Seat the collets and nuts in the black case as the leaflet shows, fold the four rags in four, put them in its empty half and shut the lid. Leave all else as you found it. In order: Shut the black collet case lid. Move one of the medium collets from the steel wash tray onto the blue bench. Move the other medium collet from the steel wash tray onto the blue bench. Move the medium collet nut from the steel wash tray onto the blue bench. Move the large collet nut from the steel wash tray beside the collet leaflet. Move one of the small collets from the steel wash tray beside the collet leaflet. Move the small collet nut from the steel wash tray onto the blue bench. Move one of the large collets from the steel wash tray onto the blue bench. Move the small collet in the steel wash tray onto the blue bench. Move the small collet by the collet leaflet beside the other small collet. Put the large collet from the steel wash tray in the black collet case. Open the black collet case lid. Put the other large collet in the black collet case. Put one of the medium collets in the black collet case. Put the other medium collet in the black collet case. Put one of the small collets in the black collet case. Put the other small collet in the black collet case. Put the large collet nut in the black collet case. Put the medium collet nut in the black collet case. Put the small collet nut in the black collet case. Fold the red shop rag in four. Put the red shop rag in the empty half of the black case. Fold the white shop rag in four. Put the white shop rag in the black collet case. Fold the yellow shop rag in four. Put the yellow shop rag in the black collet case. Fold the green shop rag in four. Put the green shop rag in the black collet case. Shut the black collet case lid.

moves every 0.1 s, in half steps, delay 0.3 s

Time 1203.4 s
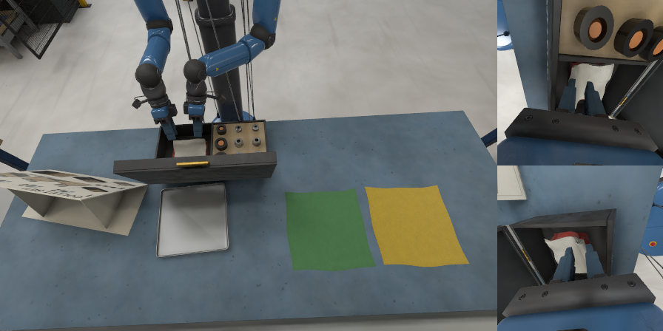C562 R418675375509592462493538592024e405631476 L444675377487591461507462408020e507633457

R488460503506502501500 L512460503506500497500
R492470503504502500500 L508470503
R496484502 L504482500502500498500
R498494500
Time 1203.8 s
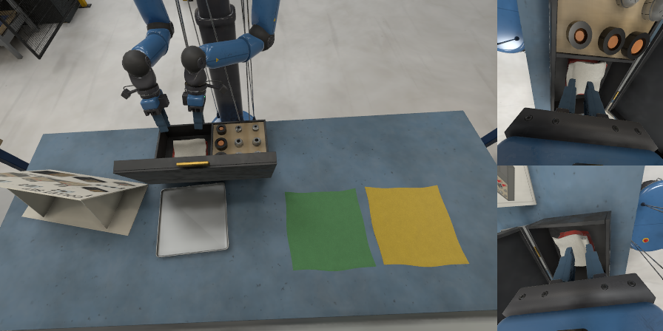C562 R415664376509594467494533594024e407632472 L447664378489593466506466406020e505632454

hold
hold
hold
B501503500
B502509500
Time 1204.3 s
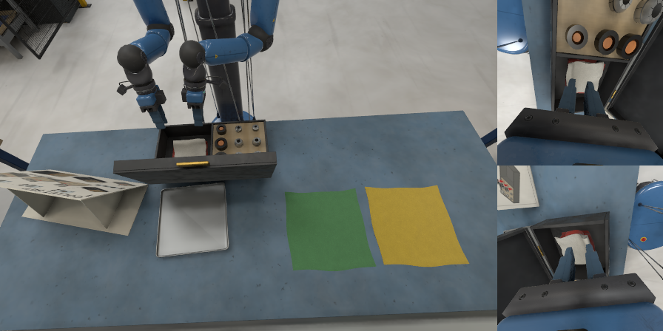C562 R414662376508594468495533594024e407632471 L448662378490594467505467406020e504632454

B503517500
L506500501 B504523500
B505530500
B506536500
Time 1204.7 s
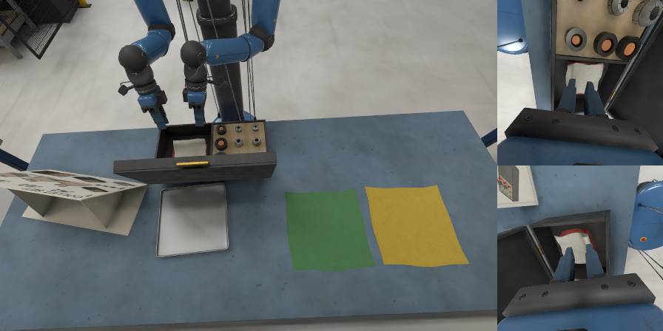C562 R417662376509594468495533594024e411632471 L451662378490594467505467406020e508632453

B507542500
B508546500
B509551499
B510555499
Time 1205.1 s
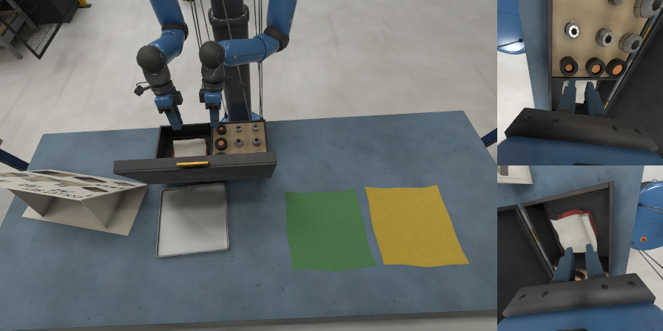C562 R434662374509594468495533594024e426632469 L467662376490594467505467406020e524632452

B511559500
B511562500
B512565500
B512567500
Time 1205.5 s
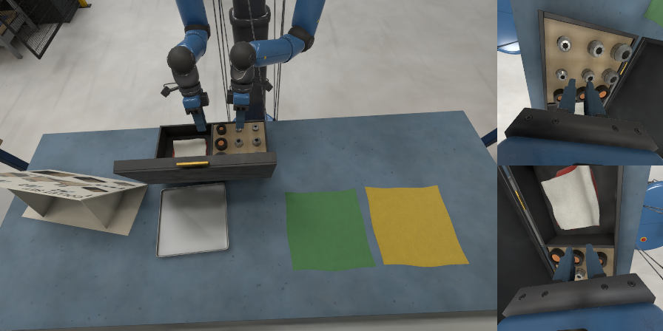C562 R458662372509594468495533594024e451632467 L492662374490594467505467406020e549632449

B512568500
B512568500
B512568500
B512568500
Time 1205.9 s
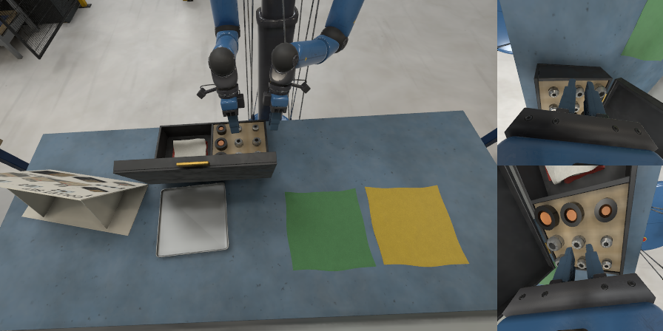C562 R488662369508594468495533594024e481632464 L522662371490594467505467406020e579632447

B512566500
B512564499
B511561499
B510558500
